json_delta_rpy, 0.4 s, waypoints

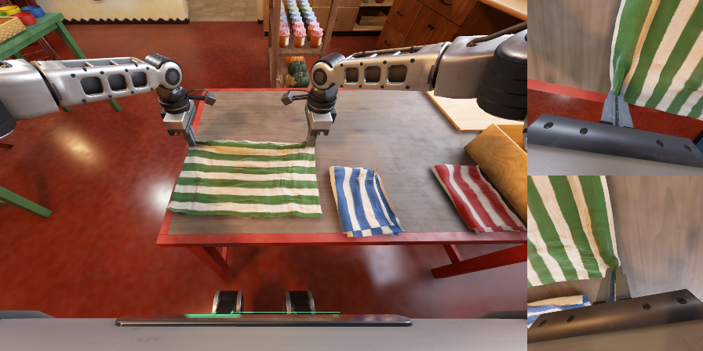R 544 -142 834, 0 0 -100, 100 1 0, 5. L 544 219 834, 0 0 -100, -100 0 0, 2. Base. Head 0 54. Camera 113 0 1255, 58 0 -81, 0 -100 0

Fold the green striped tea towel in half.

{"right": {"position": {"x": -3.2, "y": -0.1, "z": 5.7}, "rotation": {"roll": 0.0, "pitch": -0.1, "yaw": 0.0}, "grip": 0.06}, "left": {"position": {"x": -3.5, "y": -0.3, "z": 5.5}, "rotation": {"roll": 0.0, "pitch": 0.0, "yaw": -0.1}, "grip": 0.00}, "head": {"pan": 0.0, "tilt": -0.1}}
